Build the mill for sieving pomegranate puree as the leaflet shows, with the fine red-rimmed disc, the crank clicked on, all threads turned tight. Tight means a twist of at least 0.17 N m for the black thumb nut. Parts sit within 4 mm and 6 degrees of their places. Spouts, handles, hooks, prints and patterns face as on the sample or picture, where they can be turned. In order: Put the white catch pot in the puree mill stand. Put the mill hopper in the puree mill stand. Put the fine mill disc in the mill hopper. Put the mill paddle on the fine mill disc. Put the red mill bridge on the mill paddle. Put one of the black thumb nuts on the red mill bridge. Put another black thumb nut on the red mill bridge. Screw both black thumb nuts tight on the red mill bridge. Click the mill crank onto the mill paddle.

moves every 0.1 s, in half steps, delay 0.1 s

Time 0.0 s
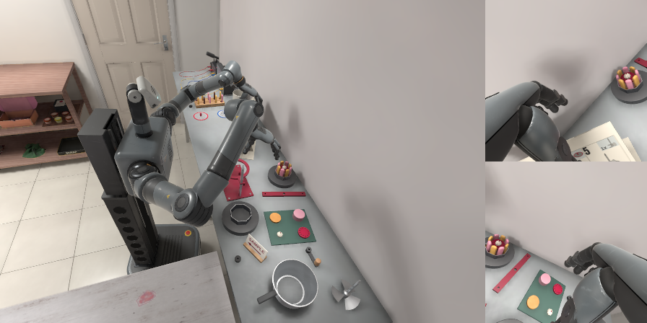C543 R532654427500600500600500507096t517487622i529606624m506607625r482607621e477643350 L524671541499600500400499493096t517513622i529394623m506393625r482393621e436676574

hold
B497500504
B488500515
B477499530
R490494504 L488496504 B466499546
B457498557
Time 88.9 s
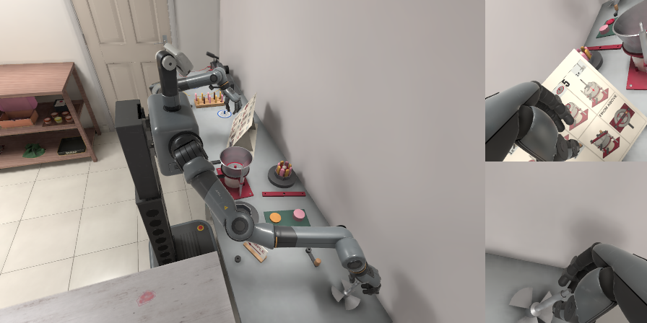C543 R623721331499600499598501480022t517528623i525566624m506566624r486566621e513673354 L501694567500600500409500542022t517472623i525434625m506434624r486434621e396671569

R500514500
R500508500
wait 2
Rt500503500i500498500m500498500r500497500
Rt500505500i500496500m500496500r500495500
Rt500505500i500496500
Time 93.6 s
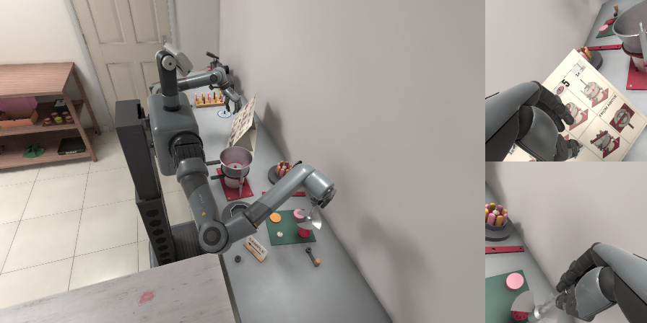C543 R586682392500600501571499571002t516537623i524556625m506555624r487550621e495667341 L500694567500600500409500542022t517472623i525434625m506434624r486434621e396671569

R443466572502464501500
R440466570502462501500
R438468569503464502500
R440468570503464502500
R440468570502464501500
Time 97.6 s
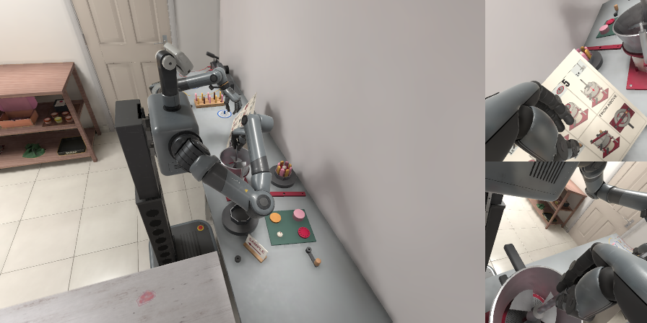C543 R511690476494600501428495570002t516537623i524555625m506555624r487550621e530674378 L501694567500600500409500542022t517472623i525434625m506434624r486434621e396671569

R498510499
R501510498
R500510500
R500508500
R500508500
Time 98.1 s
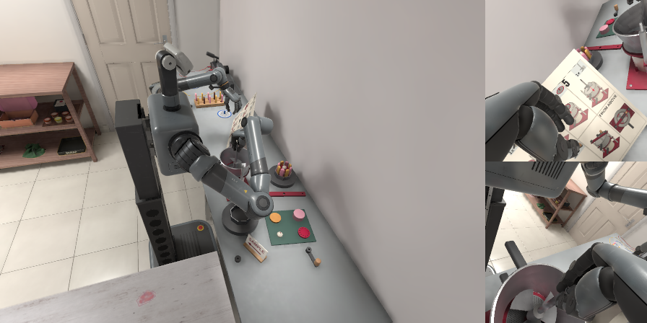C543 R510693476494600501428495570002t516537623i524555625m506555624r487550621e529675377 L500694567500600500409500542022t517472623i525434625m506434624r486434621e396671569

R500508500
R500510500t504516494i499485493m500496498
R498510499
R498508499
R500506500
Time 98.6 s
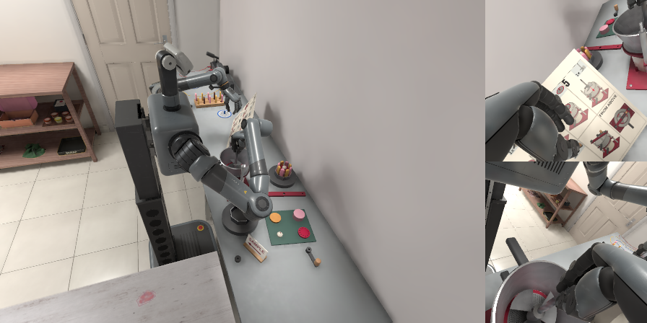C543 R510696476494600501428495570002t516537623i524555624m506555624r487550621e529676377 L501694567500600500409500542022t517472623i525434625m506434624r486434621e396671569

R500504500
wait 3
R500502500t502509497i499493497m500498499
Rt500499500i500499500m500499500
Ri500501500m500501500r500501500
Rt500499500i500501500m500502500r500502500
Rt500499500i500502500m500503500r500503500
Rt500497500i500502500m500503500r500504500
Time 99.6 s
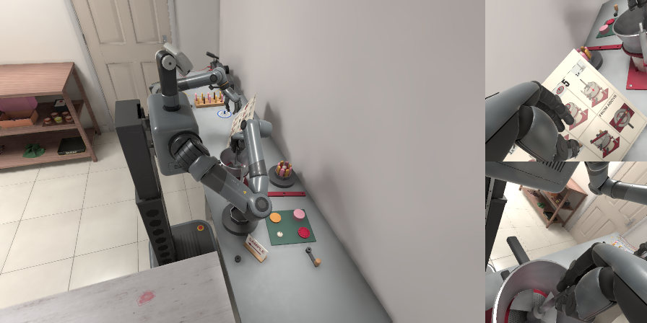C543 R510697476494600501428495569005t516535624i524557625m506556624r487551621e528676377 L500694567500600500409500542022t517472623i525434625m506434624r486434621e396671569

Rt501493500i501509500m500510501r499511500
Rt501494500i501510499m500509500
Ri501506500m500506500r499509500
Rm500501500r500505500
R500494500
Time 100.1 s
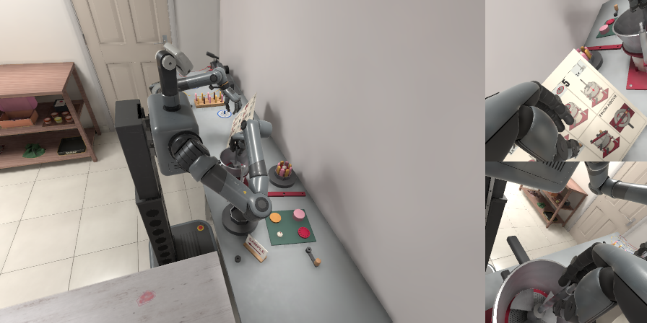C543 R510697476494600501428495569021t517528624i525566624m506566624r486563621e528676377 L500694567500600500409500542022t517472623i525434625m506434624r486434621e396671569

R500488500i500499500
R500472500
R498450499
R498442499
R500452500
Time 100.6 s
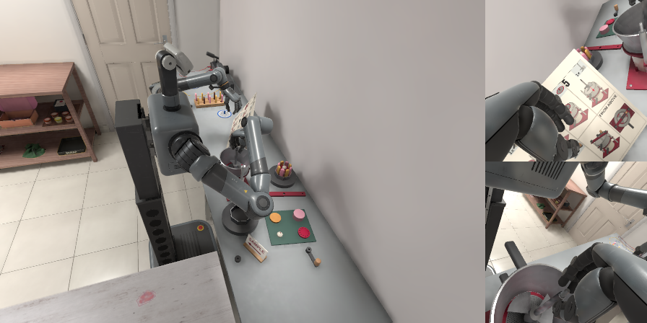C543 R510690476494600501428495570021t517528624i525566625m506566624r486566621e530674378 L501694567500600500409500542022t517472623i525434625m506434624r486434621e396671569

R500468500
R500486500
hold
hold
hold
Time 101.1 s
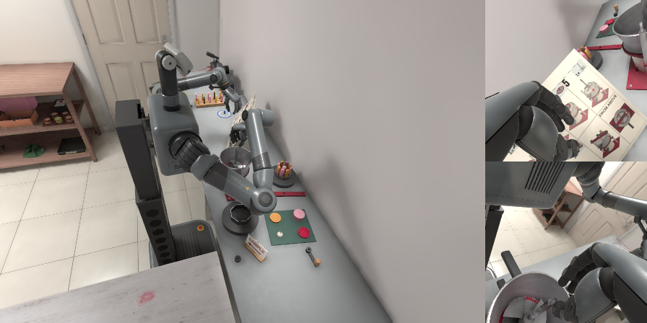C543 R510683476494600501428495570021t517528624i525566625m506566624r486566621e532671380 L500694567500600500409500542022t517472623i525434625m506434624r486434621e396671569

Rt500496501i501506502m500497498r500499500
Rt500484502i502519503m500485486r501489493
Rt500470501i503531501m500478468r502475474
Rt500466498i503531497m500482461r501477459
Rt500475496i502520496m500493470r500489460
Rr500500475
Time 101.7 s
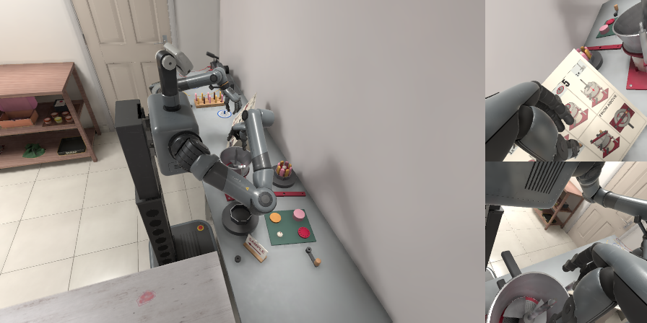C543 R510683476494600501428495570059t517496624i528599626m506542587r487540586e532671380 L500694567500600500409500542022t517472623i525434625m506434624r486434621e396671569

Rm500500495r500499490
Rm500501496r500500494
Rm500501496
hold
R504500498t500509502i500498501
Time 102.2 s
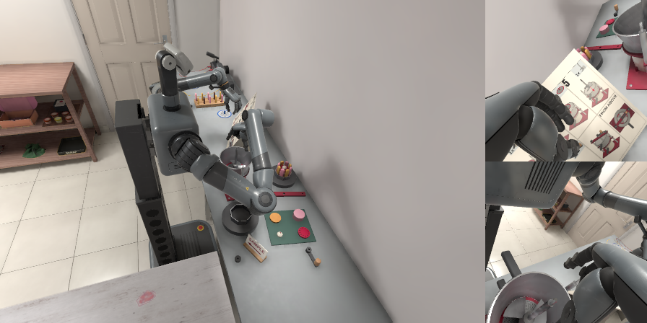C543 R510683476494600501428495570069t517488622i529603625m506544575r487541567e532671380 L500694567500600500409500542022t517472623i525434625m506434624r486434621e396671569

R525500494501506498500t500514502i499493501
R550504487501514498500t500516498i499489500
R570520480500522500500t500512494i499489498
R584536476498526499500t500511488i499491494
R585552477500528497500t500511486i499489487
